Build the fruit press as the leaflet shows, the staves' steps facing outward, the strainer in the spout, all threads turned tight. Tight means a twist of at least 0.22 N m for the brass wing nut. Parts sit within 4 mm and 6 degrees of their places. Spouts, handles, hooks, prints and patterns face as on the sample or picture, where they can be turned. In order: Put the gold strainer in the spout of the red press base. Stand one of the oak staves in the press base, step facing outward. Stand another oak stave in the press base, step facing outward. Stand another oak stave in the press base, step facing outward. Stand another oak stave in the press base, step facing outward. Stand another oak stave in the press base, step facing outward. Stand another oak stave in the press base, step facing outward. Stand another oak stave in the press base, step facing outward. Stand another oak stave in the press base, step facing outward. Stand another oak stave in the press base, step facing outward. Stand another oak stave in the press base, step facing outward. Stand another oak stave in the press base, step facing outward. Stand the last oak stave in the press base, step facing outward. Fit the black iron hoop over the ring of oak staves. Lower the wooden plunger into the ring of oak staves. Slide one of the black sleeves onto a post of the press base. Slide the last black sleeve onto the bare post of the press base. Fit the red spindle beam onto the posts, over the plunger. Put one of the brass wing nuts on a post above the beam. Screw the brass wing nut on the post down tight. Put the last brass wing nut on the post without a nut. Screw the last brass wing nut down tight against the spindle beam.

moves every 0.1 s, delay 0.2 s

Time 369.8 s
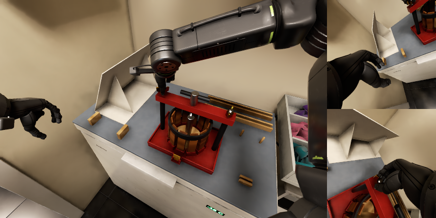C544 R499577356506600501495499600014t513525604i520551605m505551605r491536547l482535543e569512313 L425575312500600501487501401039t513487605i520436605m505435605r491466555l482467550e375531229 E483544

Rt500514496
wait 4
R502499500500500501500t500513496m499491496
R503498500500500502500t500506499i500498500m500496499
R505497500500500504500t500499500i500501500m500501500
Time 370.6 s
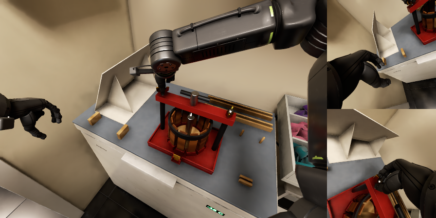C544 R499577356506600501495499600013t513525604i520551605m506551605r491536547l482535543e569512313 L425575312500600501487501401039t513487605i520436605m505435605r491466555l482467550e375531229 E483544

R508496501500500505500i500501500
R513496502t499499500i500502500m500502500
R517496504t499499500i500502500m500503500
R519497507500497501500t500497500i500504500m500504500
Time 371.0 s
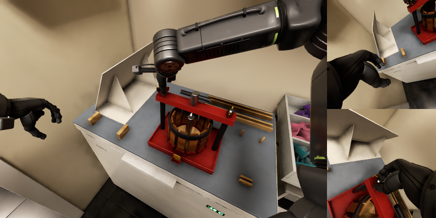C544 R500576356502600501495499600017t513523605i520552605m506552605r491536547l482535543e572513312 L425575312500600501487501401039t513487605i520436605m505435605r491466555l482467550e375531229 E483544

R518497511500495501500t500491500i500510500m500510500r500499503l500499503
R513498517500493500500t500490500i500511500m500512500
R507499521500492500500i500509500r500498505l501498505
R498499522500492500500r500499503l500500503
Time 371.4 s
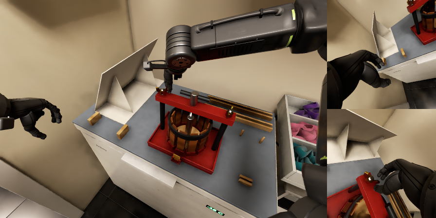C544 R505575359500600501492499600026t513519605i520558605m506557605r491536547l482535543e578515311 L425575312500600501487501401039t513487605i520436605m505435605r491466555l482467550e375531229 E483544

R490499520500492500500l500500502e488503507
R483499513500492500500r500500502l500500501e484500507
R480499505500492500500l500500501
R485499498501492500500r500500502
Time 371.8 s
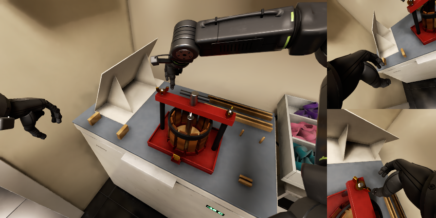C544 R505575367500600500483500598042t512512605i520566605m506566605r492534552l482534548e578518312 L425575312500600501487501401039t513487605i520436605m505435605r491466555l482467550e375531229 E483544

R493499494501492500500r500500502l500500501
R503499489501492501500
R508500485500492501500
R507500479500492500500l501499501
